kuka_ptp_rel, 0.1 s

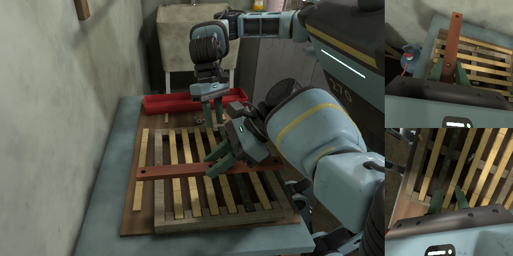R joints 114 44 -84 115 -84 75 -53, 444 -109 102, -11 35 -93, 85 52 9, 30. L joints 122 37 -97 135 -141 91 98, 497 121 141, 71 -1 -71, -2 -100 0, 30. Torso joints 315. Base. Camera 583 540 539, -9 -82 -57, -99 12 -1

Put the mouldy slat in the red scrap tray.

R: PTP_REL {A1 -0.93, A2 -0.99, A3 0.58, A4 0.43, A5 -0.48, A6 -2.25, A7 4.34}
L: PTP_REL {A1 0.03, A2 1.12, A3 0.09, A4 0.34, A5 -0.01, A6 -0.52, A7 -0.60}
L: GRIP(0.0)
